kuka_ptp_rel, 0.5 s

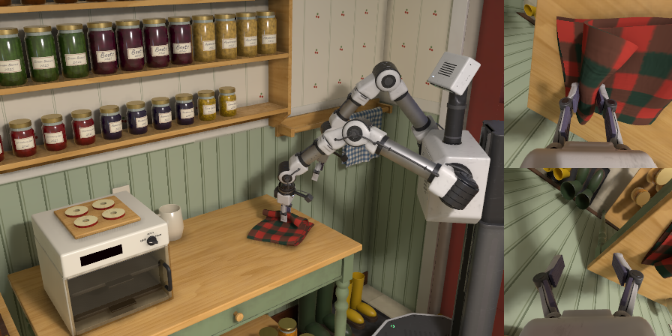R joints 148 -15 113 -3 -24 22, 544 -221 148, 21 -21 -96, 20 97 -16, 81. L joints 120 -19 70 35 -47 -22, 657 18 57, 4 -28 -96, 28 92 -26, 29. Torso joints 607. Camera 482 1867 971, 15 -92 -36, -99 -16 -1

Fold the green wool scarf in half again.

R: PTP_REL {A1 -0.02, A2 0.06, A3 -0.02, A4 -0.08, A5 -0.01, A6 0.04}
L: PTP_REL {A1 -1.73, A2 2.55, A3 -2.50, A4 1.96, A5 -4.04, A6 -2.53}
L: GRIP(90.0)
